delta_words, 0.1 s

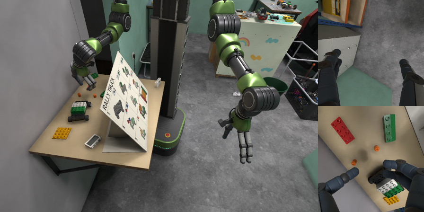R -378 582 747, 0 100 -1, 87 0 -49, 47, tips 0 -33 129, 12 31 130, -12 31 130. L 315 556 372, 5 94 -34, -13 34 93, 126, tips 0 75 145, 12 -74 147, -12 -74 147. Base. Camera 662, 3 69 73, 100 -4 0

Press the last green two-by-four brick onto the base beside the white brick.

R left 3 down 12 away 79 tipnear 2 cw 20 tipleft 1 close 1t500500500i500500500m500500500 L right 0 B500500500
